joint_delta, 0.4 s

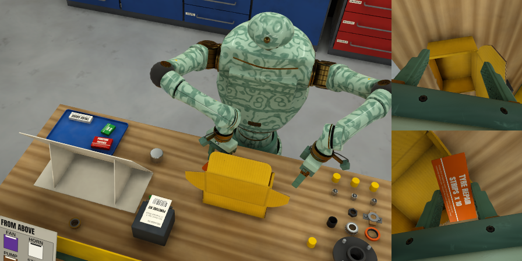R joints 123 24 -104 98 -113 102 -113, 525 -100 138, 15 -9 -98, -46 -89 1, 44. L joints 137 38 -119 84 -80 90 -101, 570 199 212, 7 -26 -96, 92 -35 16, 81. Torso joints 251. Base. Camera 1461 48 1359, -65 -16 -75, -25 97 1

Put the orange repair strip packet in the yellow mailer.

R459322511327526438313494 B500500500
